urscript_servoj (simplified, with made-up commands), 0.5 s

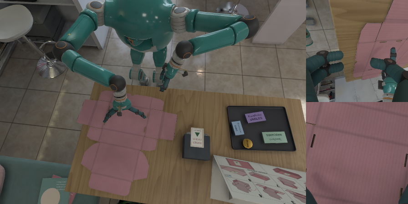R joints 129 41 -86 88 -104 73 -24, 630 15 35, 45 6 -89, 22 -97 5, 126, tips 0 -103 125, 12 103 128, -12 99 131. L joints 134 100 -83 135 -72 64 64, 432 181 111, 26 -36 -89, 96 4 27, 45, tips 0 31 130, 12 -31 130, -12 -31 130. Torso joints 328. Base. Camera 832 247 891, -35 -11 -93, -17 98 -5
right: servoj([2.2477, 0.7172, -1.5079, 1.5415, -1.8157, 1.2805, -0.4241])
right: rq_move(0)
right: set_thumb([0.000, -0.103, 0.125])
right: set_index([0.012, 0.103, 0.128])
right: set_middle([-0.012, 0.099, 0.131])
left: servoj([2.3356, 1.7460, -1.4564, 2.3498, -1.2553, 1.1108, 1.1115])
left: rq_move(164)
left: set_thumb([0.000, 0.031, 0.130])
left: set_index([0.012, -0.031, 0.130])
left: set_middle([-0.012, -0.031, 0.130])
set_torso([0.328])
set_base([0.000, 0.000, 0.0000])

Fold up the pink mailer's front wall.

right: servoj([2.3231, 0.5709, -1.4955, 1.1165, -1.7456, 1.4043, -0.4768])
right: set_thumb([0.000, -0.102, 0.126])
right: set_index([0.012, 0.102, 0.129])
right: set_middle([-0.012, 0.102, 0.128])
left: servoj([2.3350, 1.7453, -1.4570, 2.3499, -1.2561, 1.1100, 1.1120])
left: rq_move(163)
set_base([0.000, 0.000, -0.0001])
